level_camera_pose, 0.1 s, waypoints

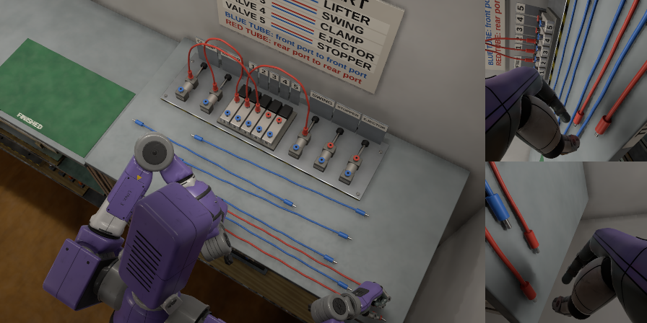R 328 1415 239, 57 74 -34, 51 0 86, 10, tips 15 29 125, 15 65 125, 6 43 74, -10 41 66. L -158 1418 527, -58 74 35, -52 0 -86, 10, tips 15 -29 124, 15 -65 126, 6 -44 74, -10 -40 66. Base. Camera 1482, -3 90 44, 100 3 0
R582854310557574466551500586010t500500500i500500500m500500500r500500500 L461855382442574535448500414010t500500500i500500500m500500500r500500500 B500500500

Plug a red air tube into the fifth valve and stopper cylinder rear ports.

R583859308557575466552499585009 L461859381443574534448500414010t499501500i499499500m500501500 B500499500
